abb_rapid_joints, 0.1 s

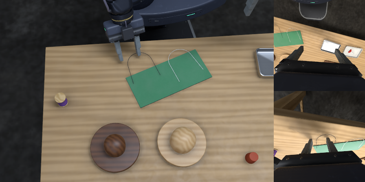R joints 0 -5 2 136 -39 26 22, 369 -229 875, 46 5 -89, -11 99 0, 48. L joints -31 16 -5 77 -17 96 25, 424 134 1076, 0 0 -100, 0 100 0, 110. Torso joints 396. Camera 836 -328 1716, -37 10 -92, 23 97 1
T_ROB_R: MoveAbsJ [-0.3,-5.1,1.6,136.3,-38.5,25.7,22.4], vmax, fine, tool0;
T_ROB_R: g_MoveTo 47.6;
T_ROB_L: MoveAbsJ [-30.7,16.4,-5.3,76.6,-16.6,95.8,25.2], vmax, fine, tool0;
T_ROB_L: g_MoveTo 110.0;
Set_torso [396.4];

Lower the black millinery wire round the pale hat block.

T_ROB_R: MoveAbsJ [2.0,-6.1,4.9,139.1,-51.4,18.8,36.1], vmax, fine, tool0;
T_ROB_R: g_MoveTo 87.6;
